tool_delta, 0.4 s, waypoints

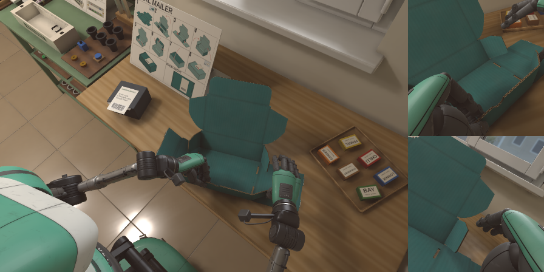R 134 798 315, -3 85 52, 25 -50 83, 96, tips 16 -8 123, 21 106 124, 4 106 125, -13 107 122, -28 104 102. L -69 815 318, 34 90 -28, -64 1 -77, 0, tips 17 -33 124, 21 -47 125, 5 -43 122, -12 -44 120, -28 -49 109. Base. Camera 870, -8 86 51, 100 9 0

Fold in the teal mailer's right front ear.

R511516509500499503500t499500500i500499501m500500500r500500500l500500500 L499500502499500500500t494474488i498521489m500503499r500501499l500500500 B500500500
